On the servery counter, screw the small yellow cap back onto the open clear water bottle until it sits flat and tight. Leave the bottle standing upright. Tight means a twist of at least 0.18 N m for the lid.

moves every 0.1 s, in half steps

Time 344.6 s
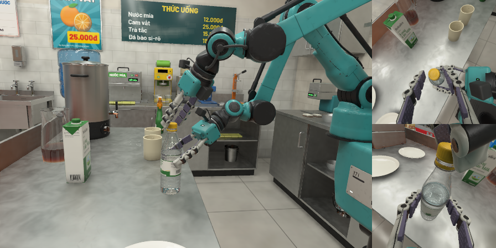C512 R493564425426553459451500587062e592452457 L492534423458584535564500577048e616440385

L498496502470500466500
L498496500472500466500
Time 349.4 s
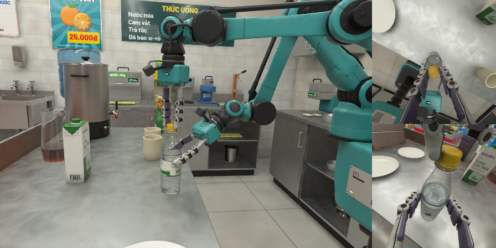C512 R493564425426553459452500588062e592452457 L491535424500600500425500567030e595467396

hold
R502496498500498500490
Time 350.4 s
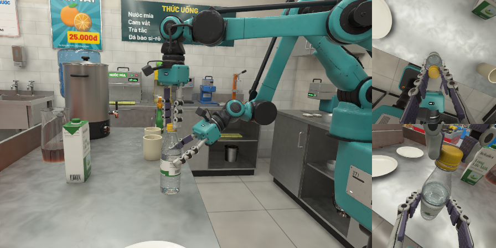C512 R493564425425553461454499589061e593452456 L491535424500600500432500573030e595467396

L504498496500516500500
hold
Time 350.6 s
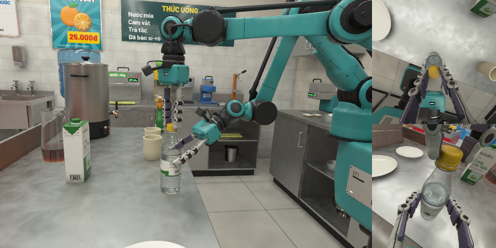C512 R493564425425553461454499589061e593452456 L491535424500600500433500574030e596466396

hold
hold
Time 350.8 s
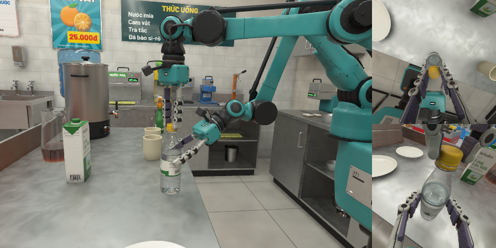C512 R493564425425553461454499589061e593452456 L491535424500600500433500575030e596466396

L504498498500506500520
hold
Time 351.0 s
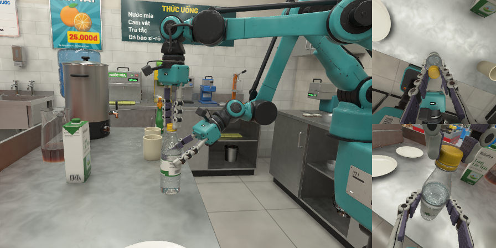C512 R493564425425553461453499588061e593452456 L491535424500600500434500575034e596466396

hold
hold
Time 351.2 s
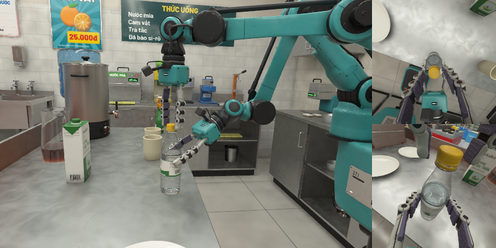C512 R493564425426553459451500587061e593452457 L491535424500600500435500576050e596466396

L502492498
L504476498
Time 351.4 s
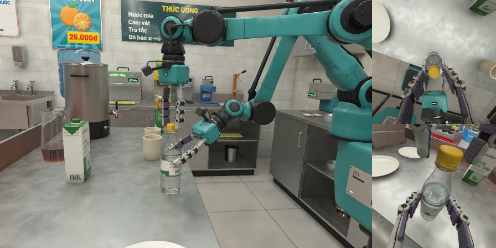C512 R493564425426553459451500587061e592452457 L491534424500600500435500576050e596466396

L506458496500502502500
L518434490502500508500
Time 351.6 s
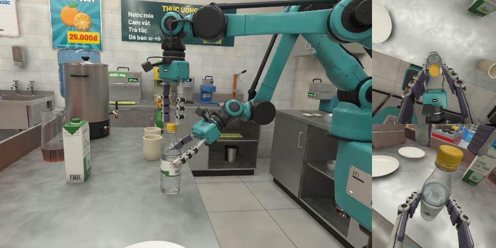C512 R493564425426553459451500587061e593452457 L491531424499600500436500576050e596466396

R500496500 L534420482504500514500
R492486506 L552426468506498524500
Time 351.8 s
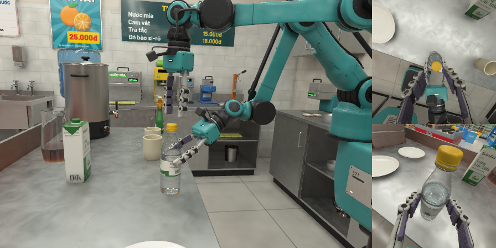C512 R493564425426553459451500587061e593452457 L494524422495600501435496576050e600459395

R478476512500502502500 L568442460508496532500
R452474520500504502500 L574458456508496536500
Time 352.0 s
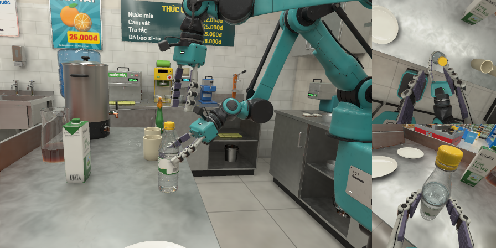C512 R490562426426553459452500588061e593451458 L500520419485599504435487575050e610447391

R428478526500506502500 L574466456508496536500
R408486530500508500500 L564474462508496532500
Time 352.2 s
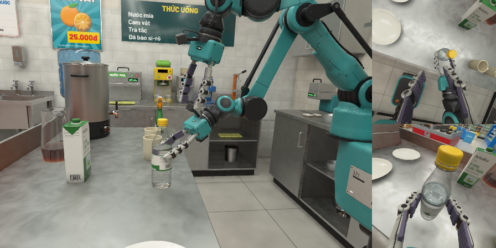C512 R484561429425553461453500588061e592452459 L506517415474596506437478574050e622437388

R396492532500508500500 L552480468506496526500
R392494534500510502500 L540484476504498520500
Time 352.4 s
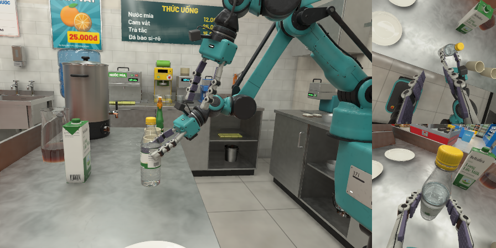C512 R474561431425554462455500589061e590454460 L510516412466594508438472573050e631431385

R390494536498510502500 L530486482502498514500
R392494536498510502500 L520490490
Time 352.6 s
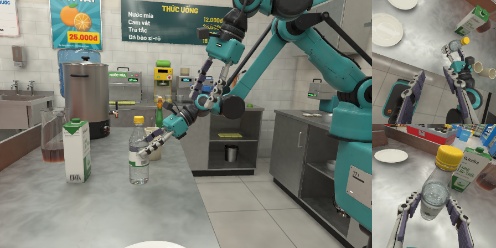C512 R464561435423553464458500591061e587458461 L512515411462592508439469572050e637429384

R394494534500508502500
R398496532500508502500
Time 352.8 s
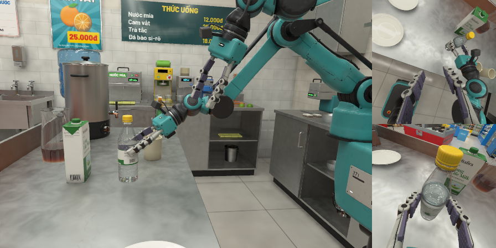C512 R455561438423554466460500592061e584462462 L513515411462592508439468572050e638428383

R406498528
R422502522500506502500
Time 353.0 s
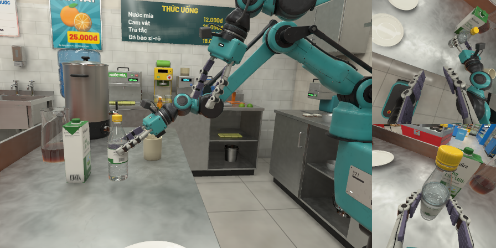C512 R446561440422554467461500592061e581467463 L513515411462592508439469572050e638428383

R438508518 L504496498
R454510510
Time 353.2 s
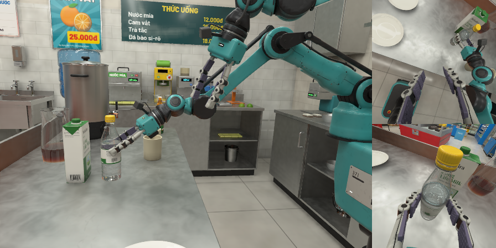C512 R441562442422553468463500593061e579472463 L513515411462592508439469572050e638428383

R468512506
R484506502
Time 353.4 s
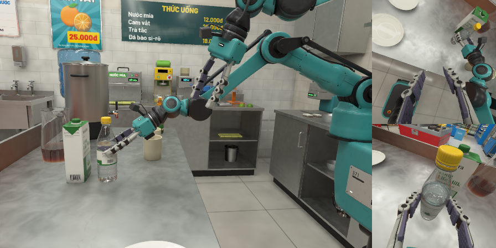C512 R438564442421553468463500593061e577476463 L513515411462592508439469572050e638428383

hold
R500500500
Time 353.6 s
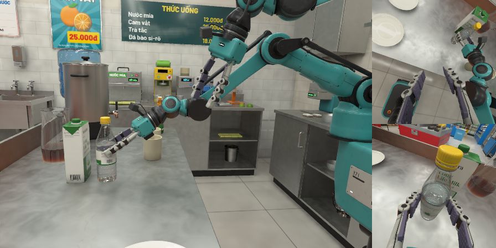C512 R438564442421553468463500593061e576476463 L513514411462592508439469572050e638428383

hold
hold
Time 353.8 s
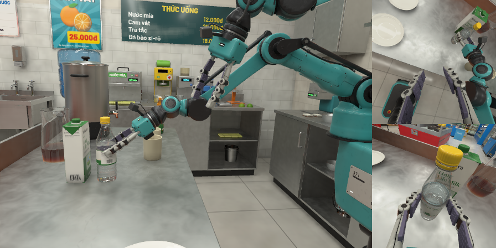C512 R438564442421553468463500593061e576477463 L513515411462592508439469572050e638428383

hold
R500502500500500500533
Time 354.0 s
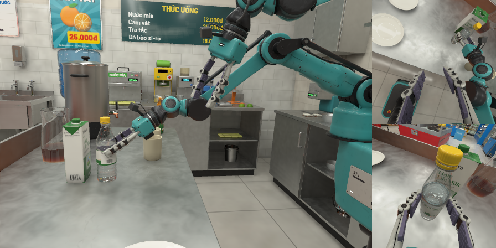C512 R438564442421553468463500593061e576477463 L513515411462592508439469572050e638428383

hold
hold
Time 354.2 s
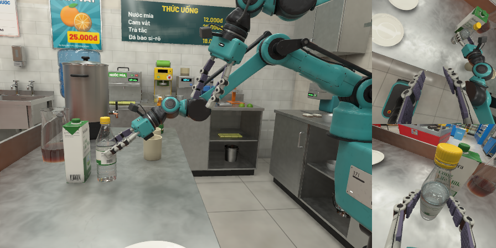C512 R437564442422553468463500593081e576477464 L513515411462592508439469572050e638428383

hold
hold
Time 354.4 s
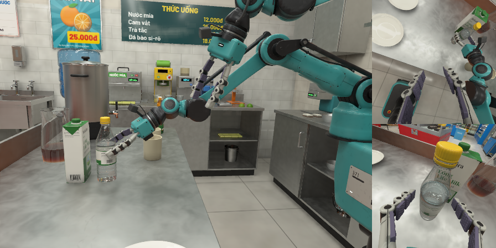C512 R437565443421553468463500593094e576477464 L513515411462592508438469572050e638428383

L504496498502500502500
R506494498
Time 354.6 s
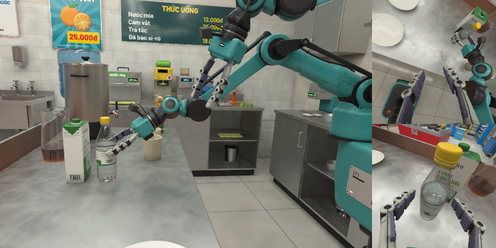C512 R438564442421553468463500593094e576477464 L513515411462592508439468572050e638428383

R516490504
R532480510 L502496498500500500500
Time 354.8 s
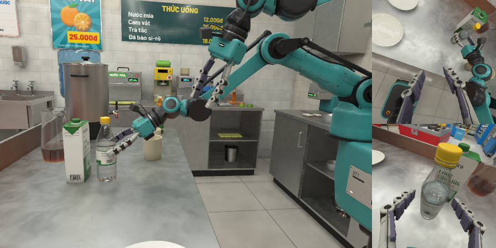C512 R439564443421553468463500593094e577476464 L513515411462592508439468572050e638428383

R554466520
R570452526
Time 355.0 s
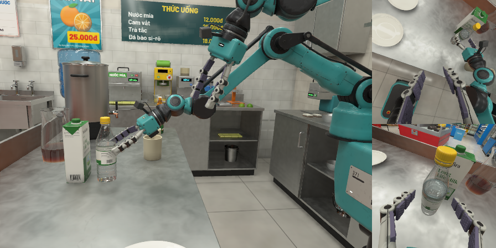C512 R443561445421553469463500593094e578472464 L513515411462592508439468572050e638428383

R574440528 L504496500
R570436524
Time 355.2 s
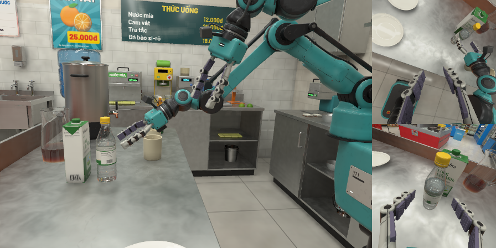C512 R450556447421553469463500593094e582465466 L513514411462592508439468572050e638428383

R556436520
R546442516
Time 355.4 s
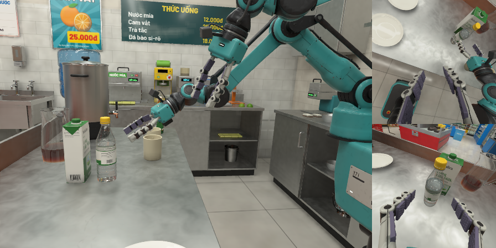C512 R455551449421553469463500593094e586459466 L513515411462592508439468572050e638428383

R532452512
R524464508
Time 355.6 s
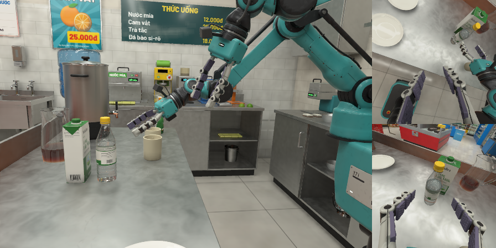C512 R457547450421553469463500593094e590455467 L513515411462592508439468572050e638428383

R514478504
hold
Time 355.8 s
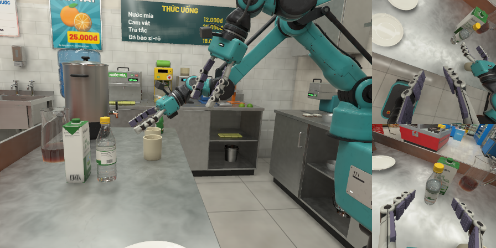C512 R458546451421553469463500593094e591453467 L513515411462592508439468572050e638428383

hold
hold
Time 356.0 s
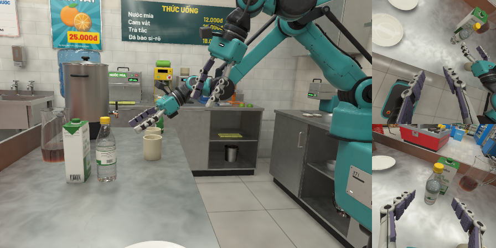C512 R458546451421553468463500593094e591453467 L513515411462592508439468572050e638428383

hold
R504496498 L504496498
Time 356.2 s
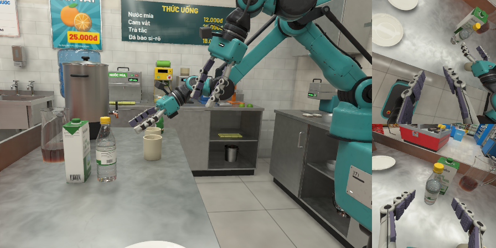C512 R458546451421553468463500593094e591453467 L513515411462592508439468572050e638428383

hold
hold
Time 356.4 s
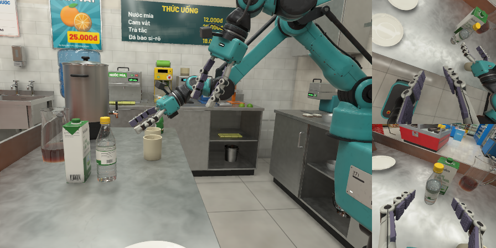C512 R458546451421553468463500593094e591452467 L513514411462592508439468572050e638428383

hold
hold
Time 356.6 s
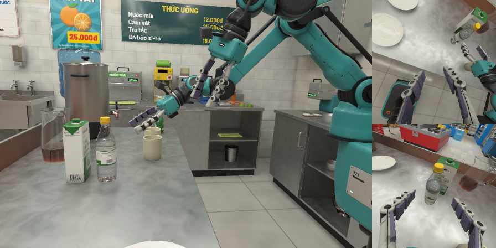C512 R458546451421553468463500593094e591452467 L513514411462592508439468572050e638428383

done
